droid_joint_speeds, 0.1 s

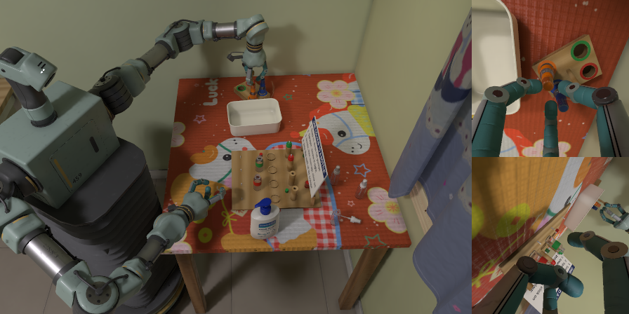R joints 77 15 -107 107 -150 13 -142, 394 203 57, 1 91 -41, 0 41 91, 48, tips 0 29 103, 29 17 147, -30 16 147. L joints 110 95 -100 77 -142 127 94, 284 707 126, -5 3 -100, -92 38 6, 25, tips 0 20 146, 19 -10 146, -18 -9 146. Torso joints 252. Base. Camera 836 -369 1102, -33 54 -77, 87 48 -3

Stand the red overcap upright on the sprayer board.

[0.00, 0.00, 0.00, 0.00, 0.00, 0.00, 0.00, 0.66, 0.000, 0.000, 0.000, 0.000, 0.000, 0.000, 0.000, 0.000, 0.000, -0.12, 0.07, 0.71, 0.42, -0.95, 1.25, -0.66, 0.78, 0.000, 0.000, 0.000, -0.009, -0.006, 0.005, 0.000, 0.000, 0.000, 0.000, 0.000, 0.000, 0.00]
